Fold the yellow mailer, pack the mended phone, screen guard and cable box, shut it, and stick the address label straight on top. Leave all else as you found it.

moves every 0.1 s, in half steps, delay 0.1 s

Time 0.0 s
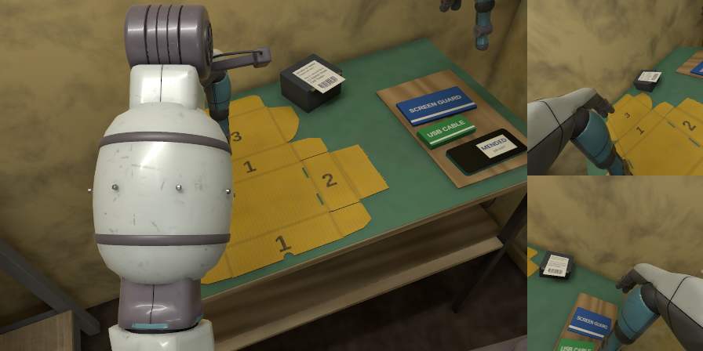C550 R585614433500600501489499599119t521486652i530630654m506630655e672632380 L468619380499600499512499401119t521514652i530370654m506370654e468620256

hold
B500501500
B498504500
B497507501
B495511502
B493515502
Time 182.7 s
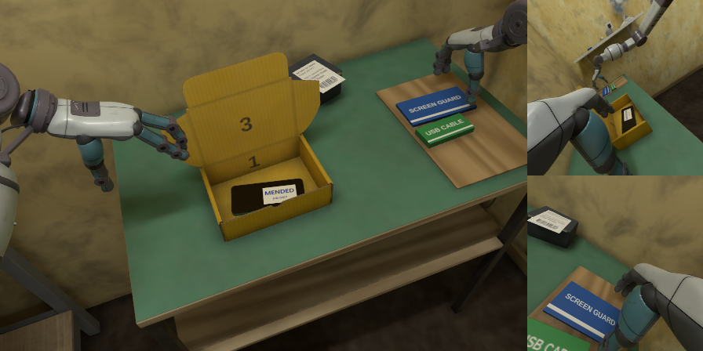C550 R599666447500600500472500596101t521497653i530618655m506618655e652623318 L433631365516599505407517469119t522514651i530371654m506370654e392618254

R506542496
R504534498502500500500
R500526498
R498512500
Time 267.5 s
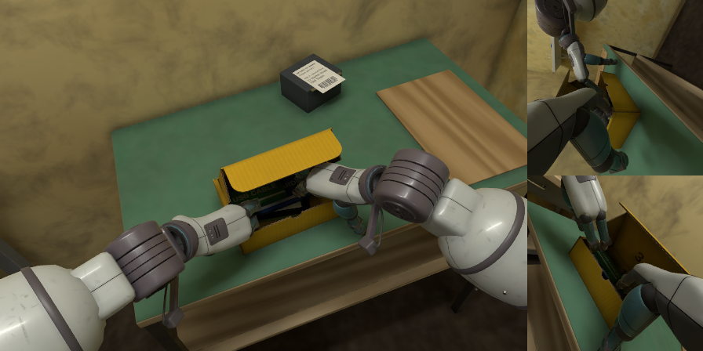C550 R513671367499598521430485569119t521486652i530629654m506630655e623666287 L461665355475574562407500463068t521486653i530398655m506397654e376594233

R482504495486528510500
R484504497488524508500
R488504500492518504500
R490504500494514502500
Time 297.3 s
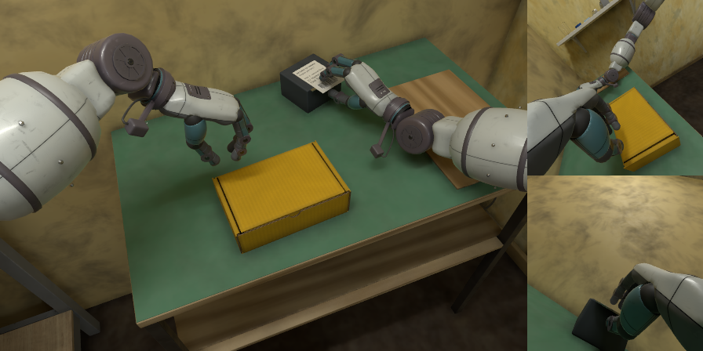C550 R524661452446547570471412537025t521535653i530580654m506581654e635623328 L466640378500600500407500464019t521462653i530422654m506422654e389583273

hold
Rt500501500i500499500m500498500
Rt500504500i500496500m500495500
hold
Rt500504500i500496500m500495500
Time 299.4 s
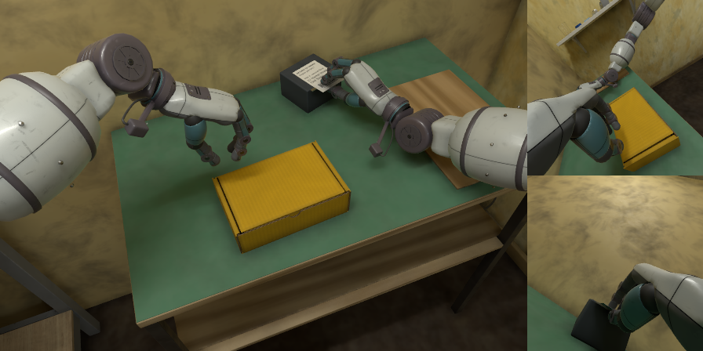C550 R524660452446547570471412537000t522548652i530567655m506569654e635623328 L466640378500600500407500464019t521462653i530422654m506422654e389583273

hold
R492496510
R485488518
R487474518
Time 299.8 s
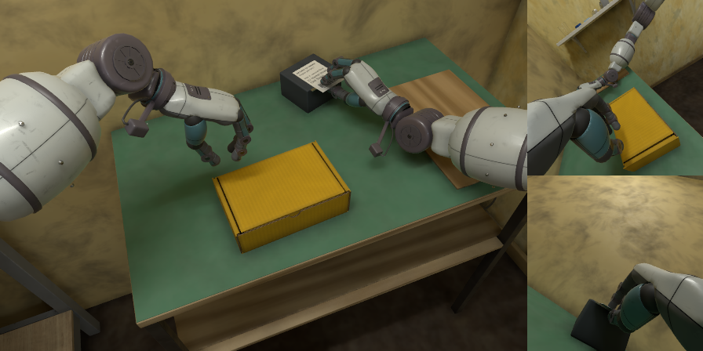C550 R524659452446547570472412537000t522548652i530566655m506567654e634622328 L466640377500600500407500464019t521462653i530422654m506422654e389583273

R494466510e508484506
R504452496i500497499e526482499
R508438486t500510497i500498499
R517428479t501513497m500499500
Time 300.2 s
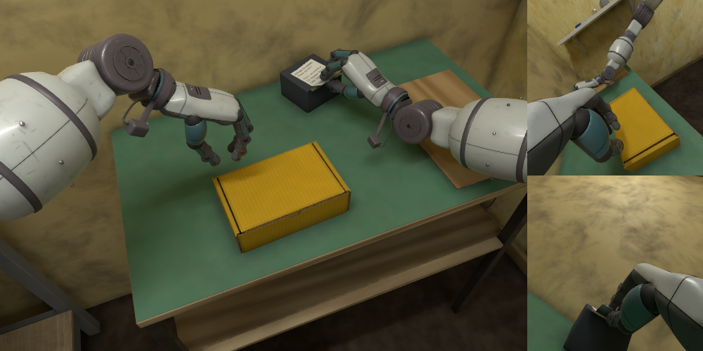C550 R523652453446547570471412538000t522545653i530561653m506566653e638619328 L466640378500600500407500464019t521462653i530422654m506422654e389583273

R517444471t500508498i500496498
R511442460t500507498i500495498e547492482
R502436444502502500500i499494498m500497499e551486482
R483448419504506500500e545490481
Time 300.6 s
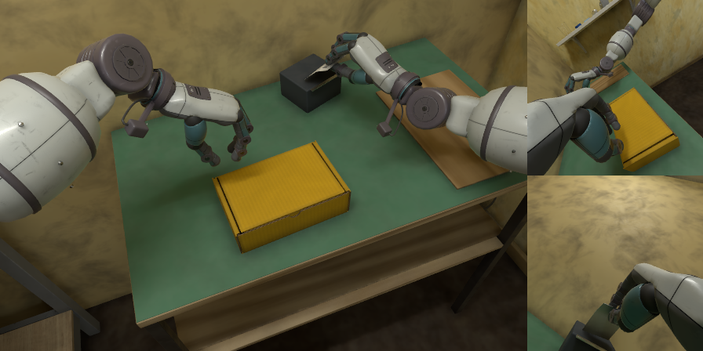C550 R526639446446547570471412537000t522547653i530563653m506567654e648617324 L466640378500600500407500464019t521462653i530422654m506422654e389583273

R461470399504508500500e529498485
R448488390504510500500e512508488
R446496390506510500500e498516490
R444502390506510500500
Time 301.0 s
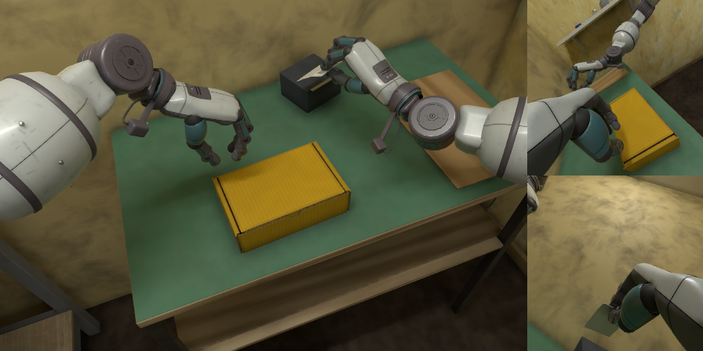C550 R518632425451545575474411537000t521547653i529562654m505566654e652618321 L466639378500600500407500464019t521462653i530422654m506422654e389583273

R442500392506510500500
R442498392504512500500
R442500392504512500500
R444498392506510500500
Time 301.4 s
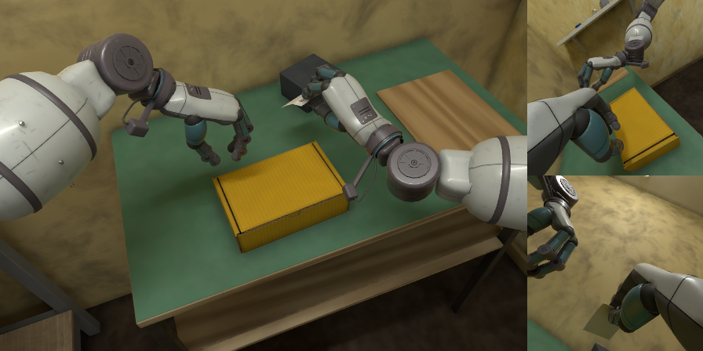C550 R507632403457542580477409535000t521547653i529562654m505566654e646626320 L466640378500600500407500464019t521462653i530422654m506422654e389583273

R445498396506510500500e452546494
R449498404504510500500e448544494
R455502414504508500500e448544492
R462514431504506500500e454542486
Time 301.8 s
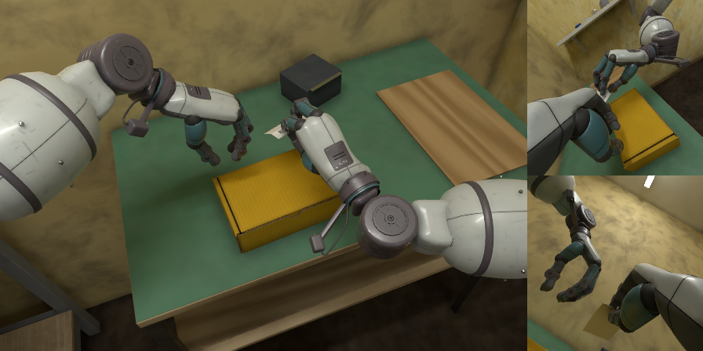C550 R496632382463539584480408534000t521547653i529562654m505566654e636636318 L466640378500600500407500464019t521462653i530422654m506422654e389583273

R470524447504506500500e462538485
R483530469e476526485
R494536488e490516488
R500524500e498508494
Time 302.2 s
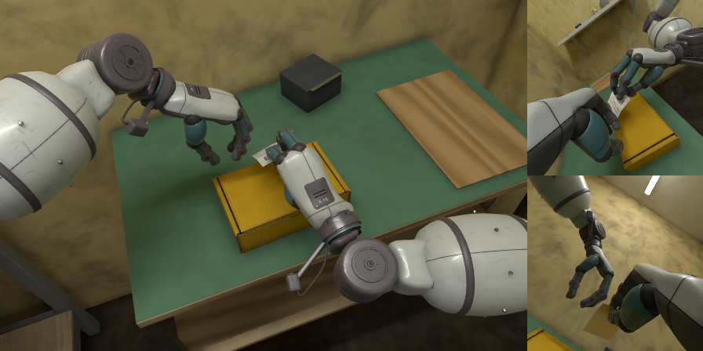C550 R491637372466537586481407533000t521547653i529562654m505566654e631642315 L466640378500600500407500464019t521462653i530422654m506422654e389583273

R500510500e500502498
hold
hold
R498516498494506512500 L516506507
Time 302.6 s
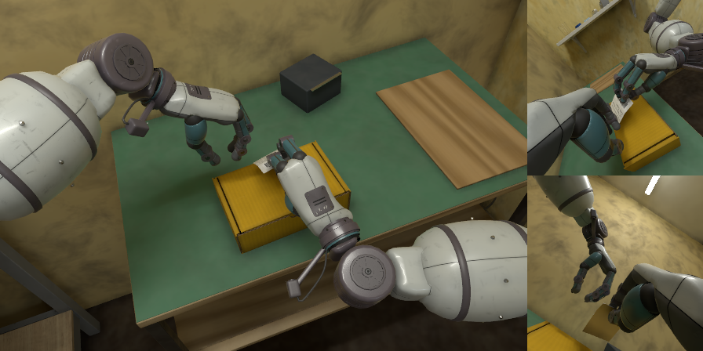C550 R491639372466537586481407533000t521547653i529562654m505566654e631642315 L466639378500600500407500464019t521462653i530422654m506422654e389583273

R498530498491510522500 L532512515
R498538498493508518500 L547518522e523504535
R502534498 L555520526e527502539
R504530492 L563522528
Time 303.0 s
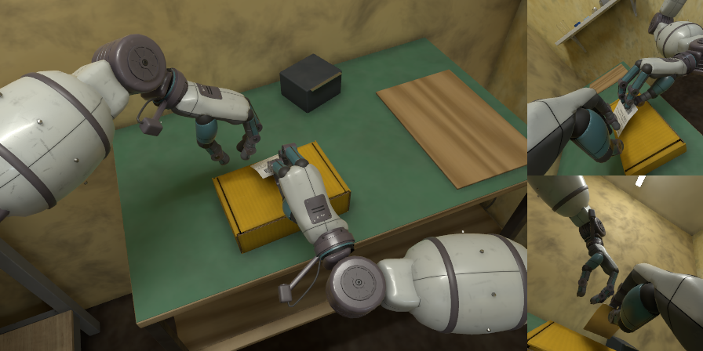C550 R491644372466537586493408537000t521547653i529562654m505566654e627648310 L473642381500600500407500464019t521462653i530422654m506422654e393584279

R508530486 L561528526
R509526484 L549532524
R507526484e506504492 L535536517
R502526486 L520540509
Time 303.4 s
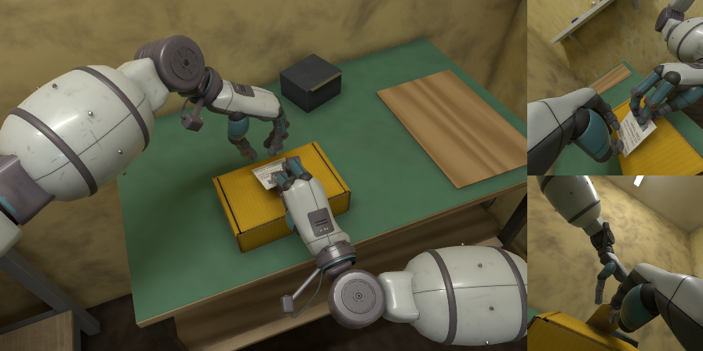C550 R493650369466537586493408537000t521547653i529562654m505566654e629650308 L485648386500600499407500464019t521462653i530422654m506422654e400588286

R502522490t501506499i500494498 L508538504
R500520494 L502534500
R502514496 L500528500
R500508498t501508498i500493497m501497499 L498520500
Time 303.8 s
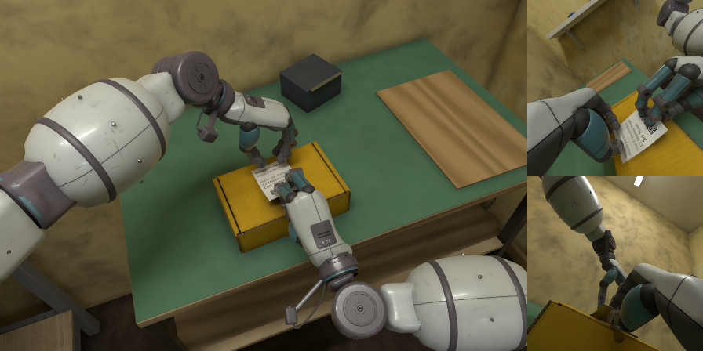C550 R493655367466538586493408537000t521546653i529562654m505566654e629651306 L486656387500600500407500464019t521462653i530422654m506422654e401592287

L500518500e500500500
L500514500
L500512500
hold
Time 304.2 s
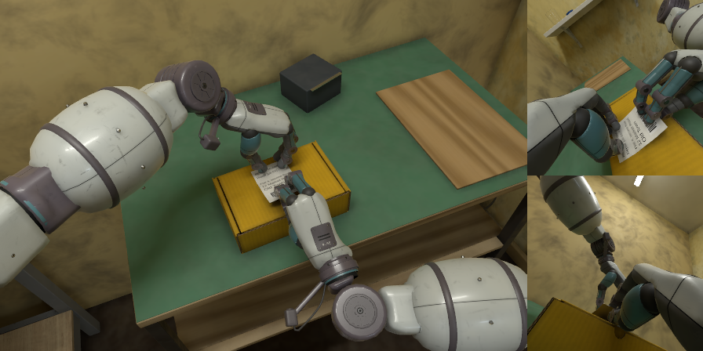C550 R493655367466538586493408537000t521547653i530562654m506566654e629651306 L486659387500600500407500464019t521462653i530422654m506422654e402592287

Li500499501
L498510502
Lt500501501
hold
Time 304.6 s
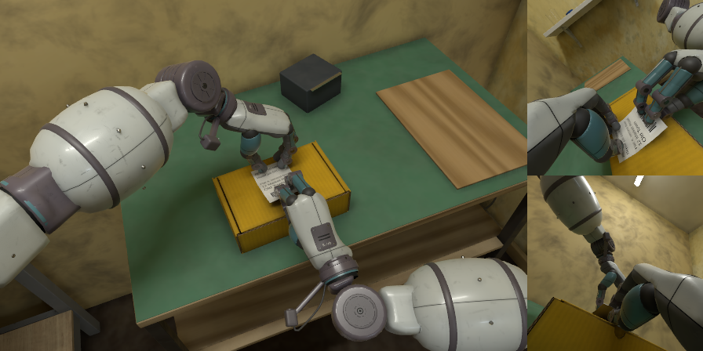C550 R493655367466538586493408537000t521547653i530563654m506565654e629651306 L486659387500600500407500464019t521462653i530423655m506422654e402592287

hold
L500510500
L502510494
Rt501505499i500494498m500498499 L504510486t501501500
Rt500502499i500498499m500499499 L507510480i501498500
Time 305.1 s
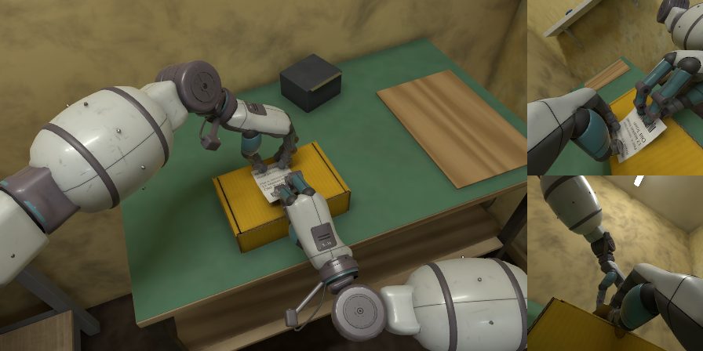C550 R493655367466538586493408538000t522547653i530563654m506565654e629651306 L487659386500600500407500464019t519462653i529423655m506422654e401592287

Rt500499500i500501500m500501500 L507510476
R500498502 L509510476500500500500
R500496504t500498500i500501500m500501500 L509512474t503502501
R500494504t500498500m500501500 L511512472
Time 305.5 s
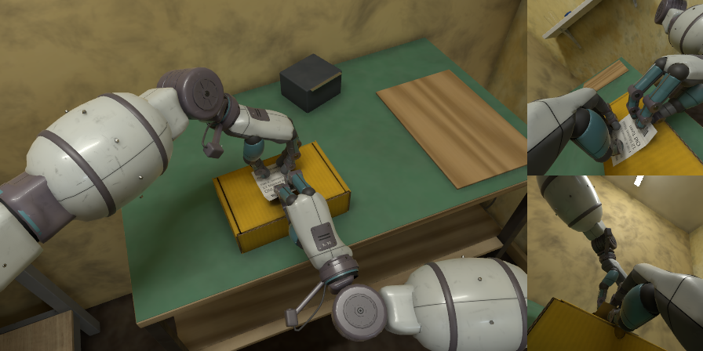C550 R493655367466538586493408538000t522546653i530565654m506567654e629651306 L489658382500600501407500464019t521462653i530422654m506422654e399592284

R500492504t500496500i500503500m500503500 L509512474
R498492504t500495499i500510500m500507500 L505516482i500498501
R498494506t500491499i500515499m500510500 L502518492
R500494504t500488498i500515500m500512500 Lt504501501
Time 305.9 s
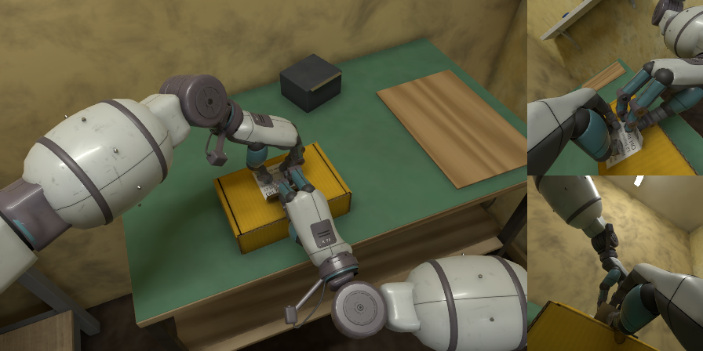C550 R493654368466538586493408537015t521538653i530573654m506573654e629651307 L489658379500600501407500464020t519462653i530422655m506422654e398592283

R500496502t500487499i500511501m500510501 L502520496t505501501
R500498502t499489499i500505501
R500500500t499490499
R500500498t499491500 Lt506502500
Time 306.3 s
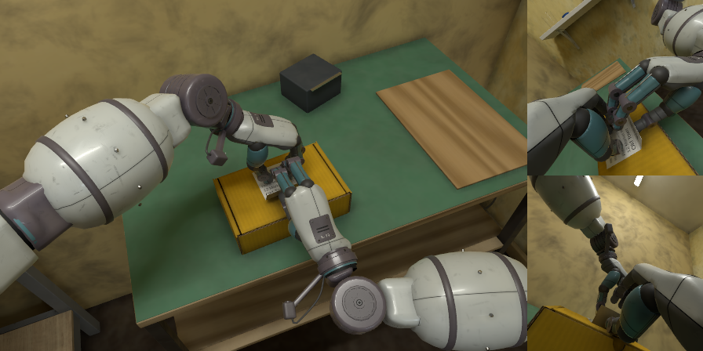C550 R493652369466538586493408538032t522531652i530583655m506583655e629650307 L489658379499600501407500464020t519462653i530422655m506422654e398592283

hold
R502504492t499493501 Lt507502500
R504504490
R504506486t499494501
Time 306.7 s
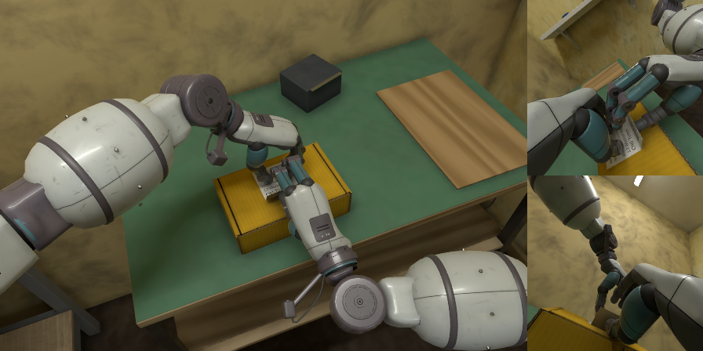C550 R493651368466538586493408538034t522529652i530583655m506583655e629650307 L490658379500600501407500464020t521463653i530422654m506422654e398592283

R507506482t499495501 Lt503501500i500499500
R507506478e510500494 Lt500497500i500502500m500501500
R509506474t499496501e510500494 Lt499493499i500505499m500502500
R511506468t499497500 Lt499489498i499507498m500503499
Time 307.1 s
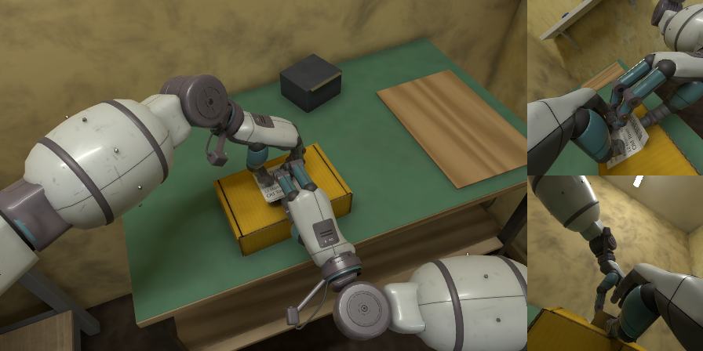C550 R494651365466537586493407537035t521528653i530583655m506583655e630650306 L490659378500600500407500464018t525461653i530424654m506423654e398592283

R513506466 Lm500503499
R509504476 Lt497496499i500501500m500501500
R504504488t499498500 Lt496503501i500498501
Rt499498500 Lt496505501m500498501
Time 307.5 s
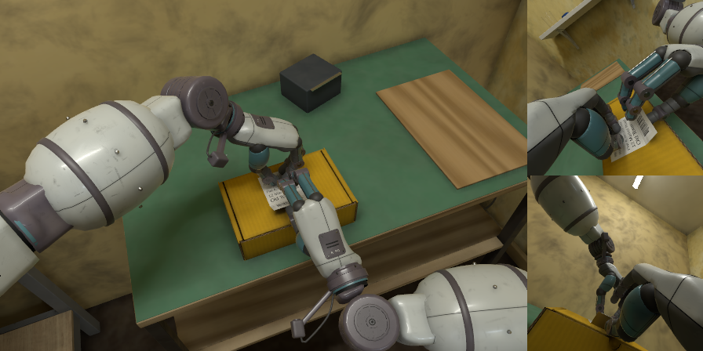C550 R496651361466537586493407537035t521528654i530583655m506583655e632651304 L490659378500600500407500464005t526453651i530429653m506426653e398592283

Rt499499500 Lt496506501i500496501
Lt496507502
R502502494 Lt497507502m500497501
R502502494t500499500 Li500495502
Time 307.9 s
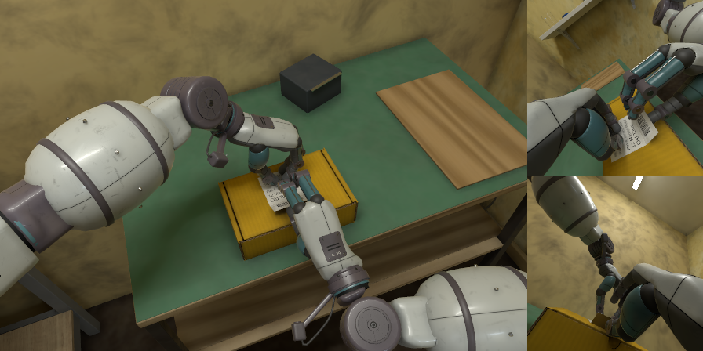C550 R496651360466537586493407537034t521529653i530583655m506583655e632651304 L490659378500600500407500464005t525453651i530429652m506426653e398592283

R502502494 Lt497508502
R502500492t500501500
R504500490
R504502486t501503500 Lt497508502m500498501
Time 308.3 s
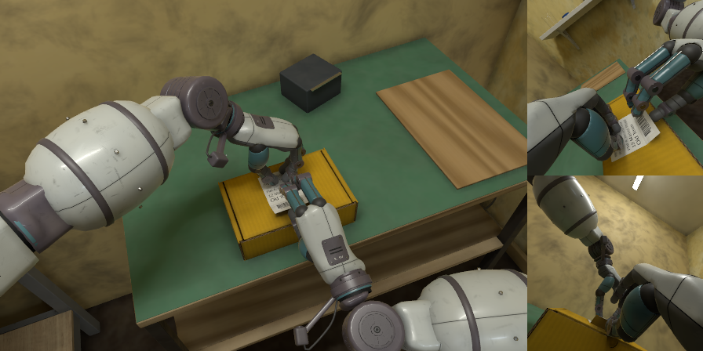C550 R497651358466537586493407537034t521529653i530583655m506583655e633652303 L490659378500600500407500464007t524454651i530429653m506425653e398592283

R507504484t501503500
R505502482
R502502490
hold
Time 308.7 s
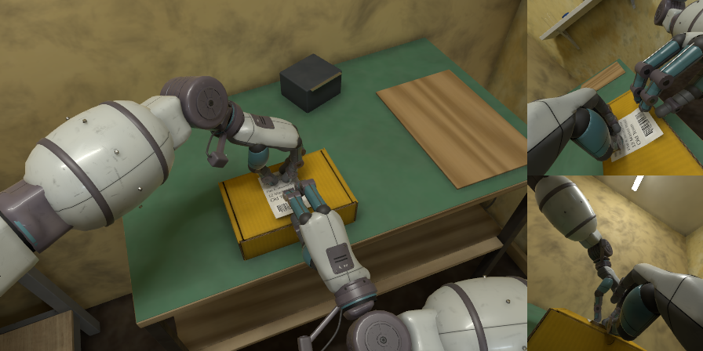C550 R498651354466537586493407537031t521532653i530583655m506583655e634652301 L490659378500600500407500464007t524455651i530429653m506425653e398592283

R500504502
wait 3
R498504504
R498504506
hold
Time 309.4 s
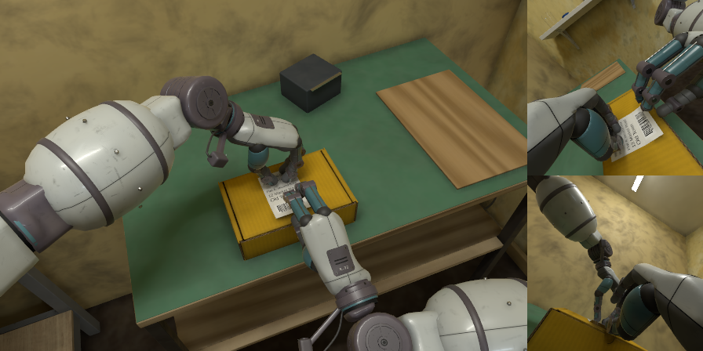C550 R498652354466537586493407537031t521532653i530583655m506583655e634653301 L490659378500600500407500464008t524455651i530429653m506424653e398592283

hold
hold
R515494484t500499500i500502500m500502500e514494498 L498508502
R531482469e532490493 L500500498
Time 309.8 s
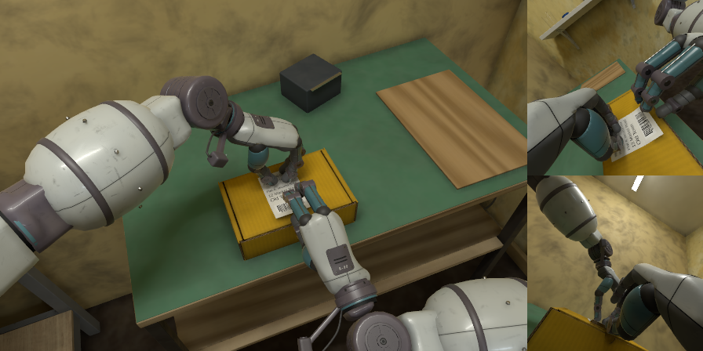C550 R499651353466537586493407537031t521532653i530584655m506583655e635652301 L490659378500600500407500464009t524456651i530429653m506424653e398592283

R559468472t500495500i500505500m500505500e560478490 L511500480500506500500
R581458485t500499500i500501500m500501500e580464489 L523502463500510500500i500496501m500499501
R592454497t500496500i500503500m500504500e590452489 L519508469
R590456503t500499500i500501500m500501500e588446487 L508516486
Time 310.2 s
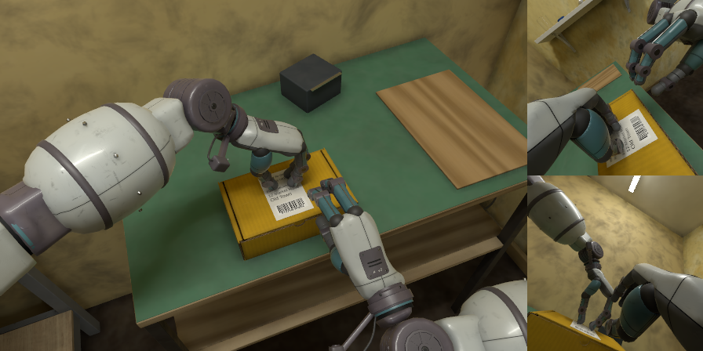C550 R514643349466538586493408537038t521529653i530587655m506587655e650645299 L493658374500600500405500468018t521462653i530424654m506422655e397592282

R578464505t500496500i500504500m500504500e578450487
R564470504t500499500i500501500m500501500e566456488
R550476506t500496500i500503500m500504500 L500510498
R540480505t500494500i500506500m500506500 L500504494500502500500
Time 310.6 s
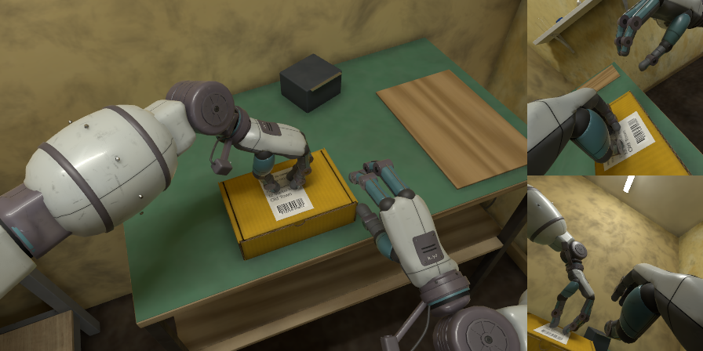C550 R528636350466538586492408537043t521526653i530590655m506590655e665636297 L493658373500600500405500468018t521462653i529424654m506422655e397592282

R522490503t500491500i500509500m500509500 L507504478e490494490
R508496500t500489500i500511500m500510500 L511506462
Rt500489500i500510500m500510500 L509512468
Ri500507500 L505518484
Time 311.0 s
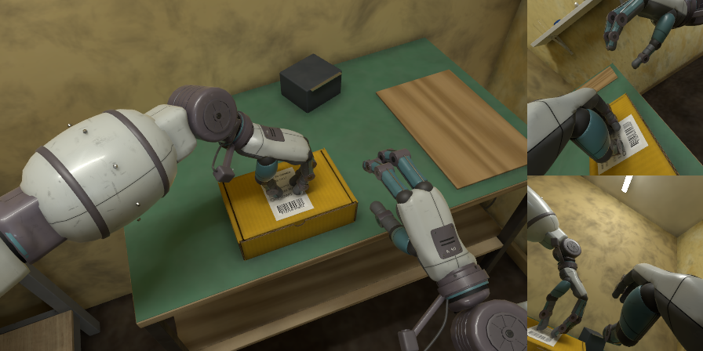C550 R531634350466537586493407537067t521515653i530602655m506601655e667633296 L494658369500600501405500468018t521462653i529424654m506422655e395591279

L500518496
hold
L500512498
L500506494
